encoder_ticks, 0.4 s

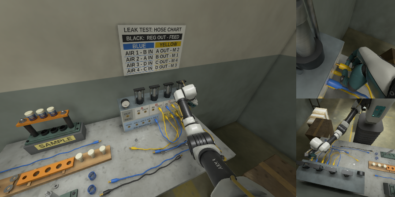R joints 46 28 60 -5 -82 82, 589 -561 985, 36 11 -93, -1 -99 -13, 2, tips 18 35 105, 18 59 107, 7 45 63, -10 43 56, -22 42 51. Torso joints 379. Base. Head -22 33. Camera 83 -39 1500, 77 -31 -56, -38 -93 0
2573,2371,2731,1995,1111,2985,2,18,35,105,18,59,107,7,45,63,-10,43,56,-22,42,51,379,0,0,2048,1797,2425

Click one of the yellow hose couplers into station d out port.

2583,2360,2713,1989,1151,3006,0,20,55,92,23,37,89,6,45,63,-11,42,56,-21,41,51,379,0,0,2048,1797,2425
